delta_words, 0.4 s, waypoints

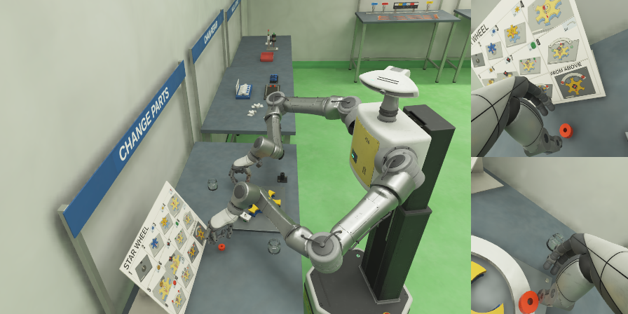R -21 1009 1271, 0 100 0, -98 0 22, 35, tips 14 25 134, 26 77 135, 7 77 135, -11 44 71. L -107 996 908, 0 100 0, 94 0 33, 46, tips 13 -20 134, 26 -81 135, 7 -82 136, -11 -44 71. Base. Camera 1070, -3 56 83, 100 5 0

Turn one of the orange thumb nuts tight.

R right 22 near 7 ccw 3 open 1t500499500i500500500m500500500r500500500 L up 1 away 1 close 1t500500500i500499500m500500500r500500500 B500500500
